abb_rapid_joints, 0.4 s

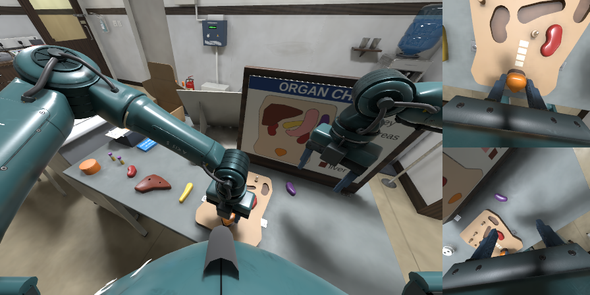R joints 112 66 -100 129 -77 92 112, 343 -248 190, 1 0 -100, -77 -64 -1, 80. L joints 106 5 -116 115 -85 62 82, 301 -22 59, 1 0 -100, -40 -91 0, 41. Torso joints 376. Base. Head 0 42. Camera 113 0 491, 74 0 -67, 0 -100 0
T_ROB_R: MoveAbsJ [111.5,66.1,-99.7,128.7,-77.3,92.1,112.5], vmax, fine, tool0;
T_ROB_R: g_MoveTo 80.3;
T_ROB_L: MoveAbsJ [106.1,5.0,-115.9,115.4,-85.2,61.6,81.6], vmax, fine, tool0;
T_ROB_L: g_MoveTo 40.7;
Set_torso [376.0];
Set_base [0.0,0.0,0.0];
Set_head [0.0,42.0];

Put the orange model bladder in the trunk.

T_ROB_L: MoveAbsJ [104.8,4.5,-117.2,114.9,-86.9,60.6,82.3], vmax, fine, tool0;
T_ROB_L: g_MoveTo 37.8;
